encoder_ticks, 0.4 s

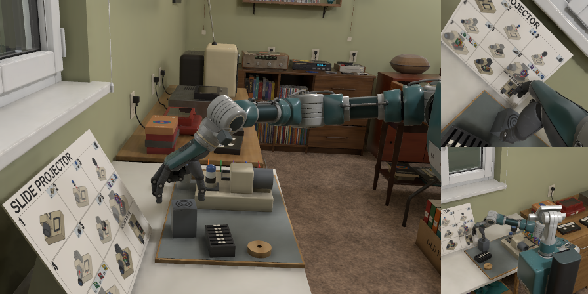R joints 80 11 -77 69 53 -68 42, 685 89 126, 0 1 -100, 96 30 0, 84, tips 15 -3 124, 24 96 126, 6 96 125, -10 40 66, -21 39 60. Torso joints 576. Camera 460 1010 555, 14 -94 -31, -99 -16 4
2954,2175,1174,2836,2648,1278,2531,84,15,-3,124,24,96,126,6,96,125,-10,40,66,-21,39,60,576

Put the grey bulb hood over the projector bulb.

2948,2240,1170,2881,2677,1304,2495,84,15,-2,124,24,96,125,6,96,125,-10,40,65,-21,39,60,576
